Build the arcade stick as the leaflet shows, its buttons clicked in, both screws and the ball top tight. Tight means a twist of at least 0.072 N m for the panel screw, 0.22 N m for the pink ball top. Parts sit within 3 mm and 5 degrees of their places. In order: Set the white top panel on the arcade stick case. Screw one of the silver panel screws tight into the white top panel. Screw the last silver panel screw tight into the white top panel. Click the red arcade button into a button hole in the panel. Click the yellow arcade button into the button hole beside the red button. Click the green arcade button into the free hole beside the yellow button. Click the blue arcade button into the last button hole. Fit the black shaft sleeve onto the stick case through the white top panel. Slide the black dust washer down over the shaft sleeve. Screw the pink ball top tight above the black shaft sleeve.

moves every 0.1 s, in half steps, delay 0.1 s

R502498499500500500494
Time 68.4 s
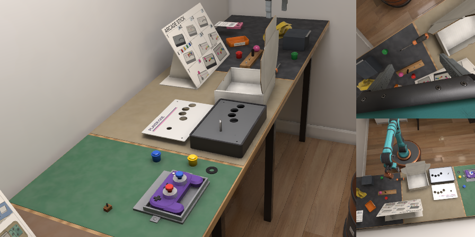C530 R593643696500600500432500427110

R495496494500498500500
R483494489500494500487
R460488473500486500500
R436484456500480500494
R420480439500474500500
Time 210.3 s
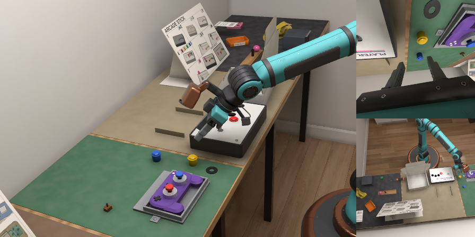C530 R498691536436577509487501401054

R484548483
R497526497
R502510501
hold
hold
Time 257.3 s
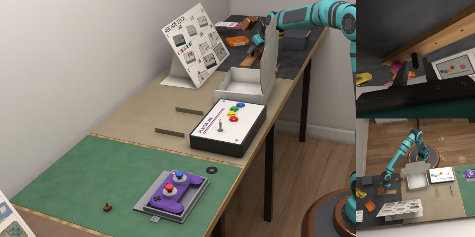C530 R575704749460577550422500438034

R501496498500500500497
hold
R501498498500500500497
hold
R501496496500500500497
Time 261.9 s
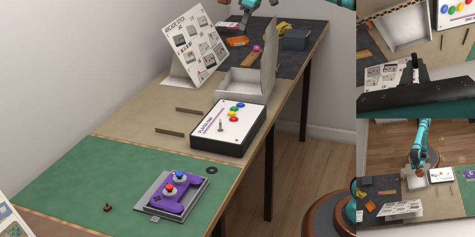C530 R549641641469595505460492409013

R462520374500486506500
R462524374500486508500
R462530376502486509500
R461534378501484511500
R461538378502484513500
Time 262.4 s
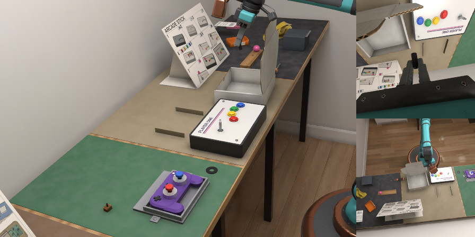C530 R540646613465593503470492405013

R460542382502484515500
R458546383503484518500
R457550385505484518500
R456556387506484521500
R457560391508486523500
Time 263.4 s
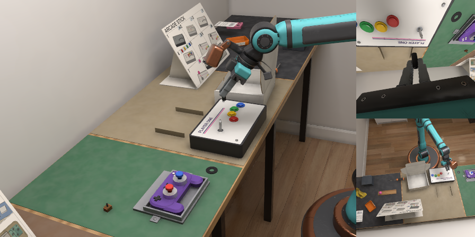C530 R521673564439579503495499400013

R490554476
R498530493
hold
hold
hold
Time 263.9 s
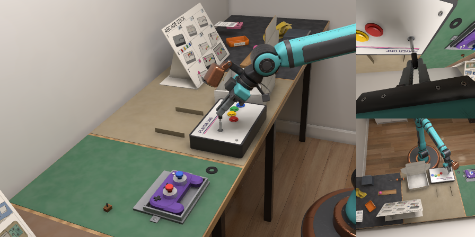C530 R519682560436576502497500400013

hold
hold
R504498501
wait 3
R502504501
R501508502
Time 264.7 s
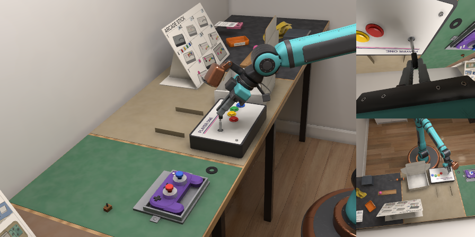C530 R519682560436576502497500400013

R499516502
R500518500
R501520498
R502516499
R502510499
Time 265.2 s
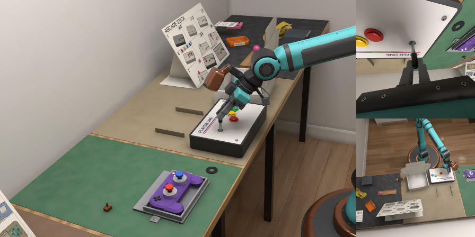C530 R519686560435576502497500400013

hold
hold
hold
R504508499
R504518499
R502530499
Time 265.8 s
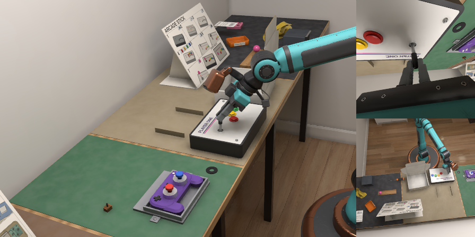C530 R519688560435576502497500400013

R502532501
R502528501
R502520499500500500519
R504510499
hold
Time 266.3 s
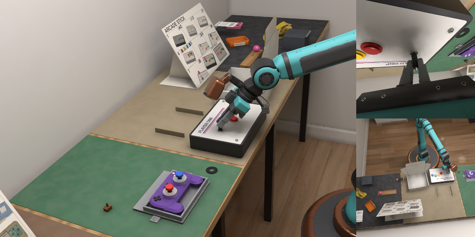C530 R519694560435576502497500400031

hold
hold
R500498500
hold
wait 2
R502482499
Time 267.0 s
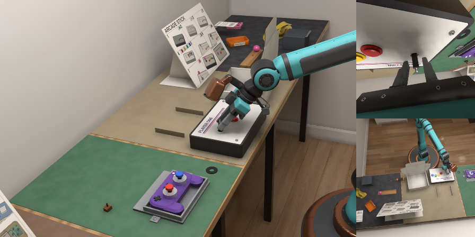C530 R519695561435576502497500400032

R502464499500502500503
R500442492497504497500
R499436483494508492504
R493450467488514484500
R491474453484522476505
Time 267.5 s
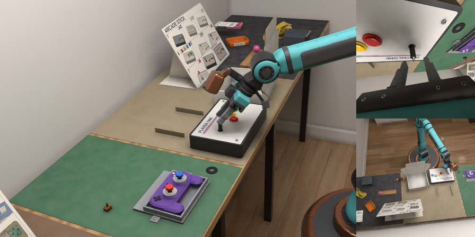C530 R519685559438578502494498400039

R487494444481526472500
R487502440481530472505
R485506437484530470500
R484508433486530471504
R484514433486530471500
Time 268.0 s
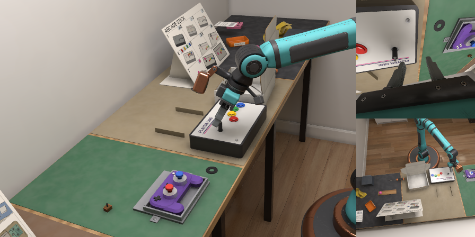C530 R515684546457590502471488405053

R486518433488532471500
R487524438488532471500
R488528442490532470503
R491532447490532470500
R493536452492534471500
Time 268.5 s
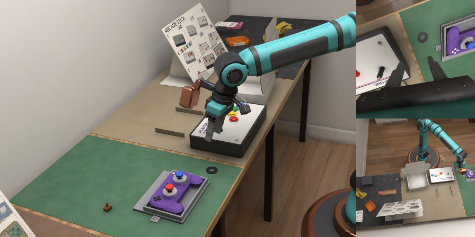C530 R511690532479598502445490417056

R494544457494534471500
R495552461495532474500
R498554472497522480500
R500546485499512489500
R504528495
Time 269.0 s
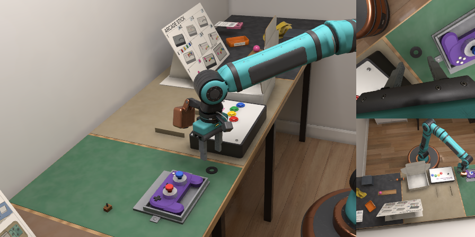C530 R510701523499600500427499432056

R502510499
hold
hold
R502506501
R502518501
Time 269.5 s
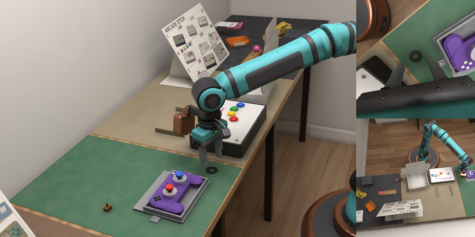C530 R510704523500600500426500433056

R502534501
R502544499
R502540499
R502526499
R502510501
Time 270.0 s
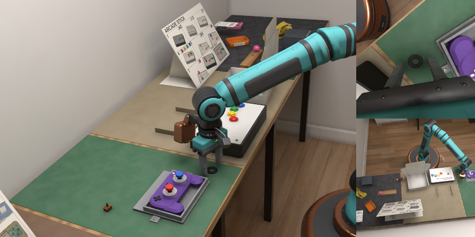C530 R510712523500600500426500433056

hold
hold
R502498501500500500494
hold
R502498501500500500494
hold
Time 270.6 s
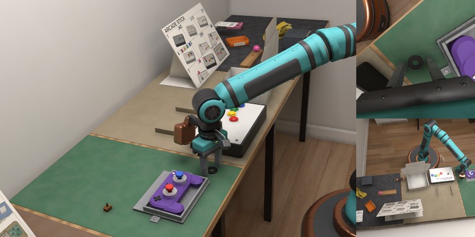C530 R510713523500600500426500433044

R504498501500500500494
hold
R502498501500500500494
R502498499
R502498499500500500494
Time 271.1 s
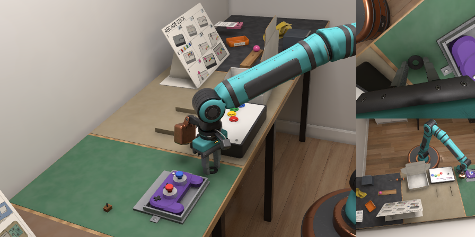C530 R510713523500600500426500433037

hold
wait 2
R502486501
R503468503500502500500
R506438514500504500500
R508416529499508502500
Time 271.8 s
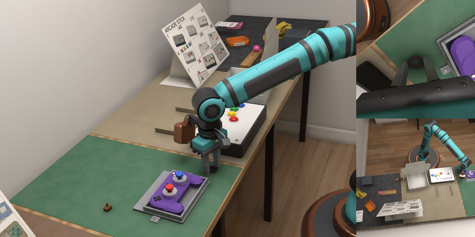C530 R510710523500600500426500433037

R513402548499512502500
R517400561498516501500
R521410575498518499500
R524424588500518500500
R531444601502518499500
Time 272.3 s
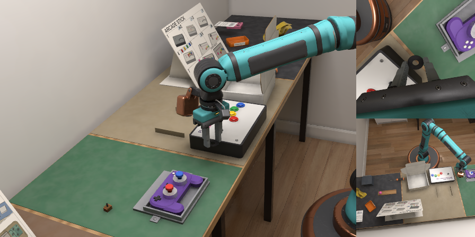C530 R513690535499600498419499442037

R535464606502518499500
R535482606502516499500
R532496595502514499500
R522512565
R514522531502504501500
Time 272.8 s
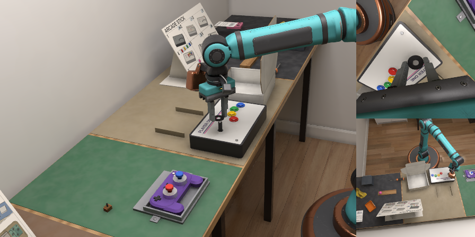C530 R520684558500600499412500452037

R504518507
R502510501
hold
hold
hold
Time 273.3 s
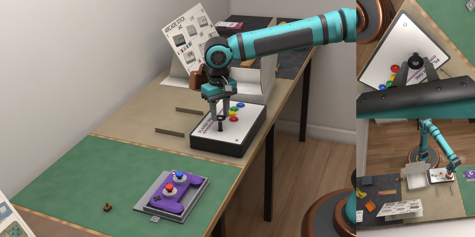C530 R520687560500600500412500453037

R502502501
R502508501
R502514501
R502516501
R502512501
R502508501
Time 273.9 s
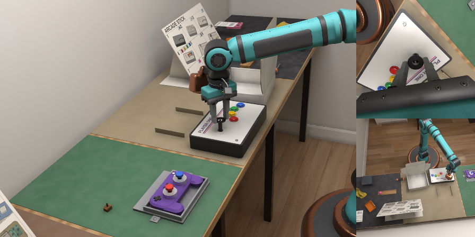C530 R520690560500600500412500453037

R504504501
R504502501
hold
R502498499
hold
hold
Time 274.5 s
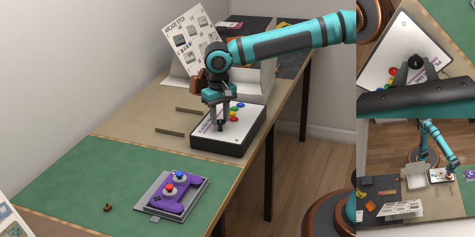C530 R520691561500600500412500453037

hold
R502508501
R502518501
R502528501
R502530501
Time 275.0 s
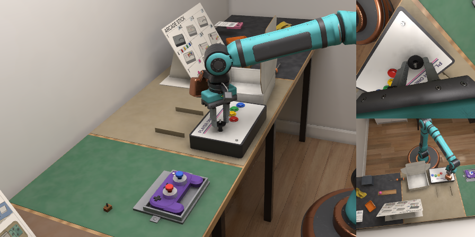C530 R520694560500600500412500453037

R504526499
R504520499500500500515
hold
R502502501
hold
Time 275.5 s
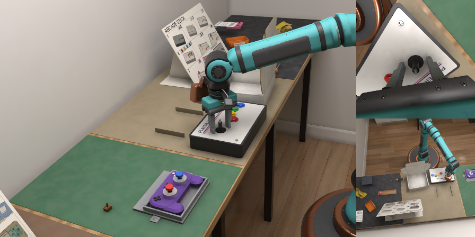C530 R520699560500600500412500453052

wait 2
R502482501
R502464501
R502440501
R503428503
R507428527500494500500
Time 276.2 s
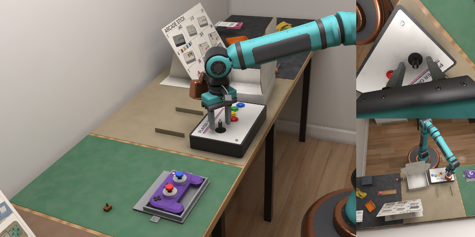C530 R520692561500600500412500453052

R511436560499486498500
R516454594499476496500
R518468614499470496500
R522478623499468496500
R523480626499468496503
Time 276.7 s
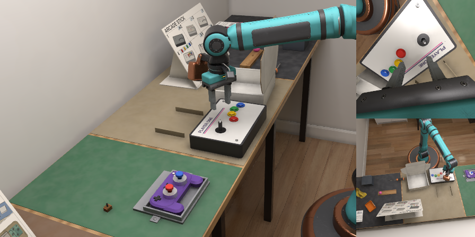C530 R523681578502600499420501440052

R525480626499468496500
R527478627499466496500
R529478626499466498500
R529476626499466498500
R532476624499468498500
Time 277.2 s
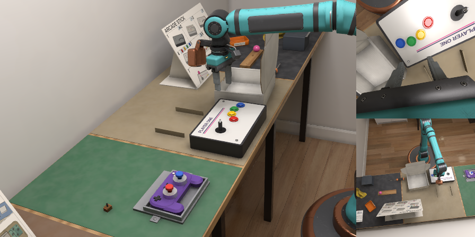C530 R528676606505600498438502422055

R534474625499468498500
R534474623498468499500
R536474623498466499500
R537478622498466499500
R541478623498466499500
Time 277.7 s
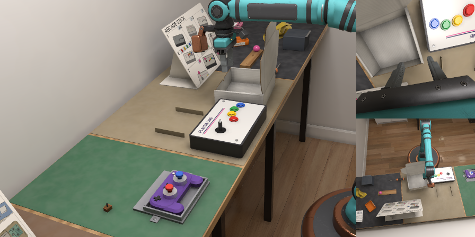C530 R536671634507600497460500408055

R543482621498468501500
R543484621499468502500
R546486620499468502500
R546488618499466502500
R548492619499466504500
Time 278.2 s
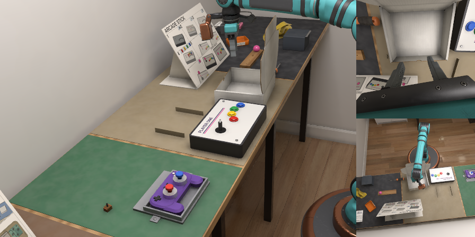C530 R546668662506600497485498401055

R551496617501468504500
R553500618500468506500
R553502616500468506500
R553508616500466506500
R553510616501466504500
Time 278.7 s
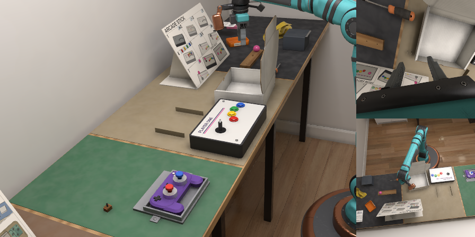C530 R557668689502600497511497401055

R553514616503466505500
R553514616503468505500
R552520613503468505500
R550524613503468505500
R547528614503466503500
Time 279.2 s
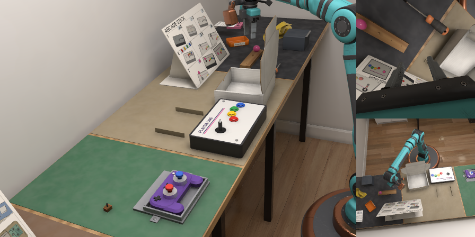C530 R569672715498600498537498407055

R546532614504466501500
R540538612502466501500
R536544611502466499500
R532550610502466499500
R529558607505466497500
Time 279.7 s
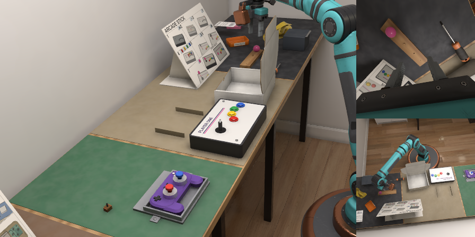C530 R579681741497600498561500421055

R525566599503468497500
R519572585503472497500
R513566556503482497500
R507550527
R501526504502498499500
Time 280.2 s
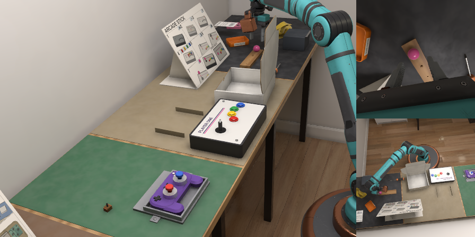C530 R584696761500600499576500435055

hold
hold
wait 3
R499496496
R497496495
hold
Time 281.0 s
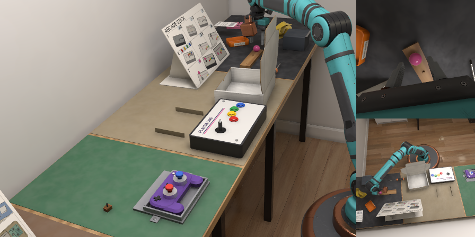C530 R584699761500600500576500435055

hold
hold
R501506496
R499518496
R499532496
R497540497500498500500
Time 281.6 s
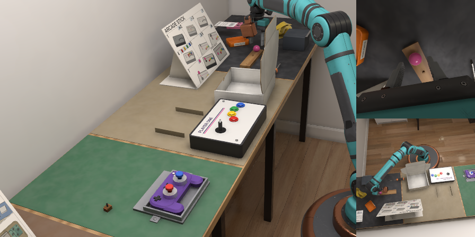C530 R583701761500600500576500435055

R499538496
R499528498
R501512498
hold
hold
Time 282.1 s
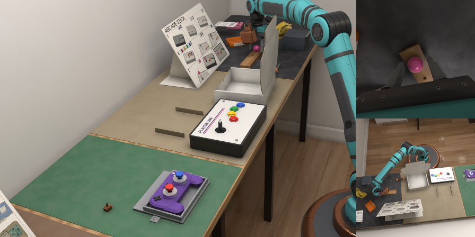C530 R583708761500600500577500436055

R501496496500500500495
hold
R501498496500500500495
hold
R499496498500500500495
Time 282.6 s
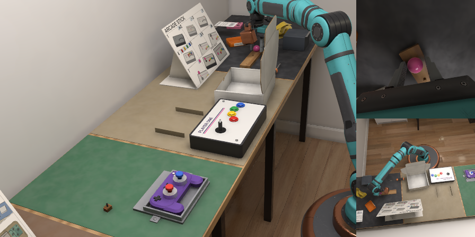C530 R583708761500600500577500436045

hold
R499496498500500500495
hold
R501498498500500500495
hold
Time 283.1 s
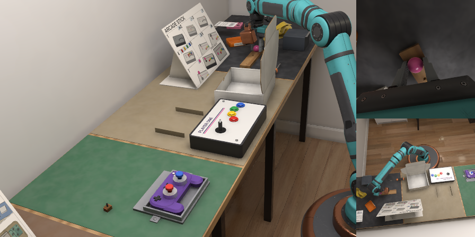C530 R583708761500600500577500436033

R501496498500500500495
hold
R501496498502500501495
hold
hold
hold
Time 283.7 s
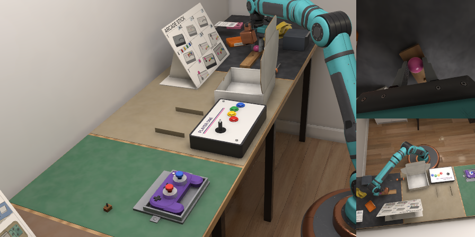C530 R583708761500600500577500436032

R501490496
R501480496
R501472496
R499466496
R496454486498498499500
R491436472498492501500
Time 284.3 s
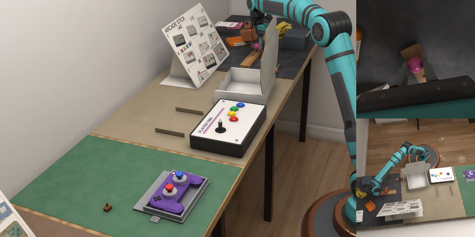C530 R583704761500600500577500436032

R482420447498484501500
R475412422497476503500
R466412402495470503500
R465418394494466505500
R462426391494466505500
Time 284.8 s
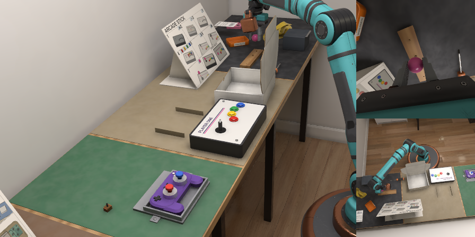C530 R578686746498600497586500449032

R462430389496468505500
R459434386497468503500
R459436386498468501500
R455440384498468501500
R455440384498470501500
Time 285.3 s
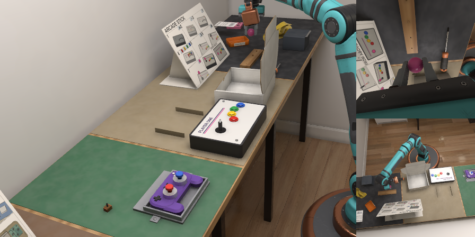C530 R569672721497600495596501473032

R453444384500472500500
R453446384500472500500
R453448384501472498500
R454452382501474498500
R452456381501474498500
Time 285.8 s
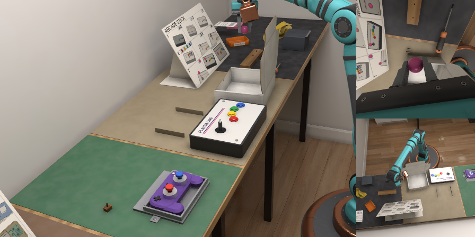C530 R558660696499600494600501496032

R452458379501474496500
R452462379499474496500
R455466378499474496500
R455470378499474496500
R457474377501474496500
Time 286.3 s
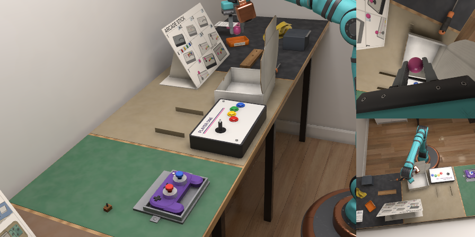C530 R547652669503600495599498516032

R458480375499474496500
R461484372499474496500
R463490372497472495500
R465496371497472495500
R467504371497470497500
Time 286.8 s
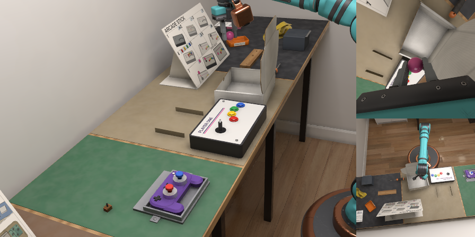C530 R537648640508600497593494536032

R470510370497470497500
R472516371496468499500
R474522371496468499500
R475528374497466503500
R477534374497464503500
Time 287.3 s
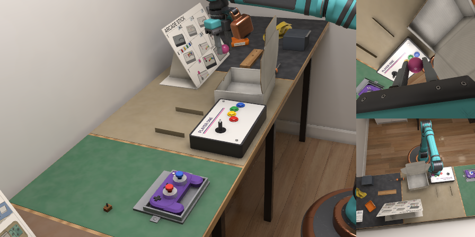C530 R529652611511599497581492558032

R478540377496462505500
R480548379496462505500
R479556381496462507500
R482560384497460510500
R484566387499460510500
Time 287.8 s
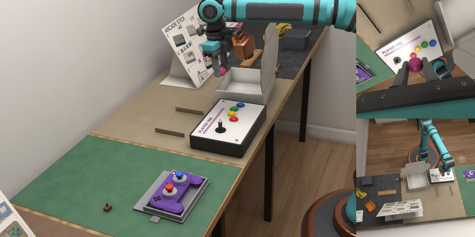C530 R524662583508600499561496579032

R484572393499460510500
R487582404499464510500
R490584422499470510500
R496574451498480508500
R499554477499490504500
